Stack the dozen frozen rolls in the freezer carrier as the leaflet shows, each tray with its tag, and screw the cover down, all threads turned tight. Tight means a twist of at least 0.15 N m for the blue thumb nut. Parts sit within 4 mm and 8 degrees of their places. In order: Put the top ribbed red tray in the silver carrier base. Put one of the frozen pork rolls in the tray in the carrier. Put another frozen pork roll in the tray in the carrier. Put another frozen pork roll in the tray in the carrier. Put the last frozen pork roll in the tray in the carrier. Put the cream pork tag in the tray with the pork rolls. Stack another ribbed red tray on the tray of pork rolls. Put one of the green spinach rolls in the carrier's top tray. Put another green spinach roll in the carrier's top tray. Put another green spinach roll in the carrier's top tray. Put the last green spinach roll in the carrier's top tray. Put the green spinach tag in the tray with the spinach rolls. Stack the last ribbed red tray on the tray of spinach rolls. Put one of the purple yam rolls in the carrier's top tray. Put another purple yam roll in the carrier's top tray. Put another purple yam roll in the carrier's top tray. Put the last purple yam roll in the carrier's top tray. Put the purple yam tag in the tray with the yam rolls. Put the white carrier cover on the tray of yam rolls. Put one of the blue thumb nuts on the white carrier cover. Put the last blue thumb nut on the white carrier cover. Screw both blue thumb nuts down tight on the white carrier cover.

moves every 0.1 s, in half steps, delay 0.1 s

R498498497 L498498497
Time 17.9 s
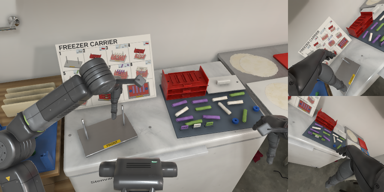C544 R591645352500600500505500600096t515488623i521606624m504606625r487607622l472604602e620637268 L478636385500600500496500400096t515512623i521394624m504394625r487393622l472396602e413627336

B501497504
B505491513
R500498500 L500498500 B510481527
B515472541
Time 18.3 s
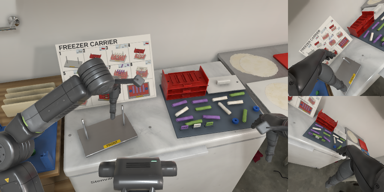C544 R591645355500600500502500600096t515488623i521606624m504606625r487607622l472604602e622637270 L476636385500600500498500400096t515512623i521394624m504394625r487393622l472396602e413627335

B520464553
B524457562
B528451571
B530449576
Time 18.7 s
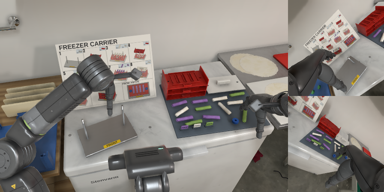C544 R589645377500600500487500599096t515488623i521606624m504606625r487607622l472604602e631637295 L471636390500600500514500401096t515512623i521394624m504394625r487393622l472396602e416627330

B531447580
B531446581
B530448578
B528452571
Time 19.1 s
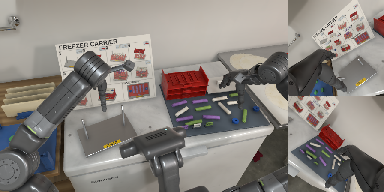C544 R580645408500600500465500594096t515488623i521606624m504606625r487607622l472604602e640637336 L463636393500600500535500407096t515512623i521394624m504394625r487393622l472396602e422627323

B525456565
R497496495 B521463555
B516471543
B511479530
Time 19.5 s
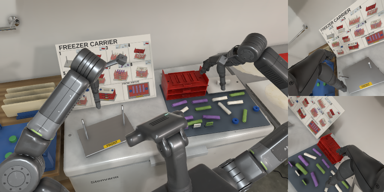C544 R568645430500600499449500586096t515488623i521606624m504606625r487607622l472604602e639637372 L455636395500600500551500414096t515512623i521394624m504394625r487393622l472396602e427627318

B505489516
hold
hold
hold
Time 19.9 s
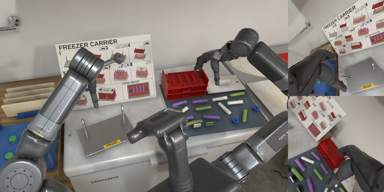C544 R565645434500600500445500584096t515488623i521606624m504606625r487607622l472604602e638637382 L453636394500600500555500416096t515512623i521394624m504394625r487393622l472396602e429627316

hold
hold
hold
hold
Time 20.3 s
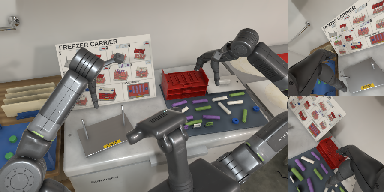C544 R565645434500600500445500584096t515488623i521606624m504606625r487607622l472604602e638637382 L453636395500600500555500416096t515512623i521394624m504394625r487393622l472396602e430627316

R499496496 L499498496
R499498498 L499500498
R499500498
R499500498e503494501 L499500498e499496498
